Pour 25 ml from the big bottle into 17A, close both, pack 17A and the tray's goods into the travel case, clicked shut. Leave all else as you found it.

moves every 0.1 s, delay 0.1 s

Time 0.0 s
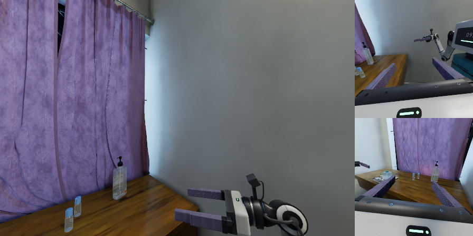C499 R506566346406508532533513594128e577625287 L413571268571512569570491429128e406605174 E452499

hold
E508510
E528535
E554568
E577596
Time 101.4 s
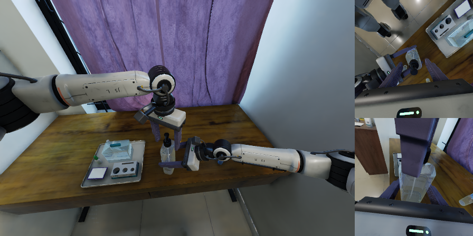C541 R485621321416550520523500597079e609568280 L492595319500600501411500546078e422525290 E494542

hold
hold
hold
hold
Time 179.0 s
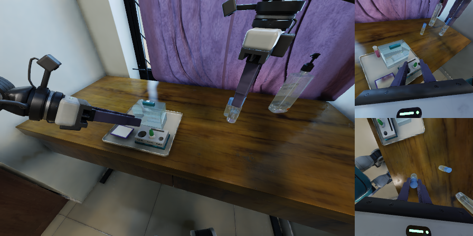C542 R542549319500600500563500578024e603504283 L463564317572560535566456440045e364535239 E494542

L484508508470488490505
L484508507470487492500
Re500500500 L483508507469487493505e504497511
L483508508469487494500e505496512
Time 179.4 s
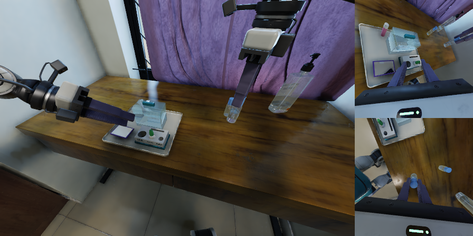C542 R542549319500600500563500578024e603504283 L457567320575563522566429475056e365536243 E494542

L483508508470486496505
L483507507470486498500
L483507507469486499505
L483508508470486501500
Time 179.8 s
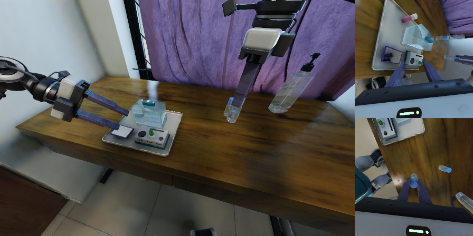C542 R542548319500600500563500578024e603504283 L448571324576565505561427531065e369534251 E494542

L483508508470486502505
L483507508471485504500
L483508508471485505505
L482508508471485506500
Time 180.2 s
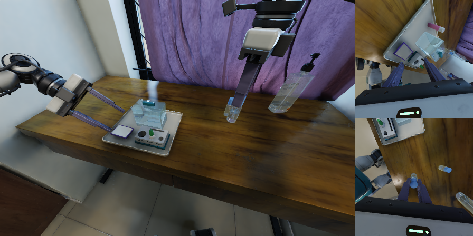C542 R542548319500600500563500578024e603504282 L442573327573568493553450568076e373533258 E494542

L483508508472485507500
L485506507476486508500
L486505506480488508500
L490504504486491506500
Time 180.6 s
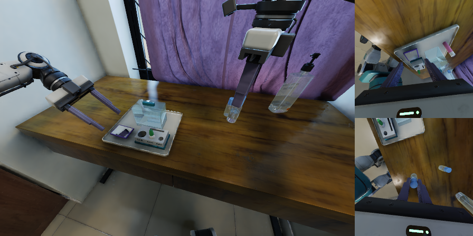C542 R542548319500600500563500578024e603504282 L433577331569570480536491593075e382531269 E494542

L494503502492494504500
L497501501496498502500
hold
L501501500500500500500
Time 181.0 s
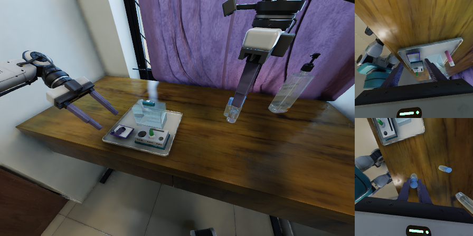C542 R542548319500600500563500578024e603504283 L432577331567571477532500595075e384531271 E494542

hold
hold
hold
hold
